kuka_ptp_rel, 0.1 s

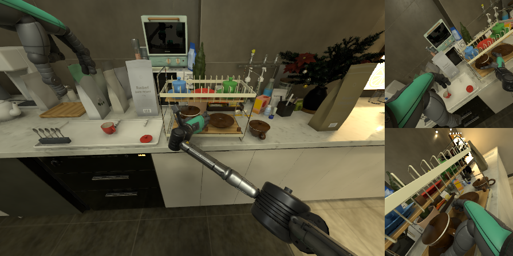R joints 55 1 -57 73 -37 -80 156, 688 4 145, 93 24 -26, 26 -96 5, 96, tips 15 -28 114, 21 118 117, 4 118 118, -13 119 114, -28 115 94. L joints 112 70 -57 122 83 -99 48, 420 247 398, 17 1 -98, -98 0 -17, 76, tips 15 -1 125, 24 -92 125, 7 -92 125, -10 -40 66, -21 -39 60. Torso joints 260. Base. Head 0 30. Camera 138 0 469, 81 0 -59, 0 -100 0

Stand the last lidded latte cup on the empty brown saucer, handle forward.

R: PTP_REL {A1 -2.09, A2 1.20, A3 -0.52, A4 5.11, A5 -1.05, A6 -2.86, A7 -1.24}
L: PTP_REL {A1 0.00, A2 0.06, A3 0.03, A4 0.03, A5 0.03, A6 0.01, A7 -0.01}
L: GRIP(76.5)
